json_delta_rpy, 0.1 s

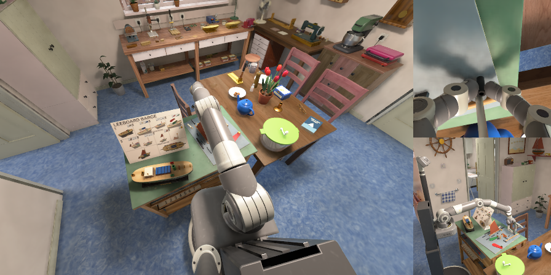R 847 -47 39, 15 -33 -93, 99 4 14, 5, tips 0 -16 175, 30 117 163, 0 12 177, -30 118 163. Camera 11 142 870, 56 -12 -82, -20 -98 0

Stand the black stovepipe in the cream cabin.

{"arm": {"grip": 0.00, "index": {"index_x": 0.0, "index_y": -2.3, "index_z": 1.9}, "ring": {"ring_x": 0.0, "ring_y": -1.6, "ring_z": 1.4}}}
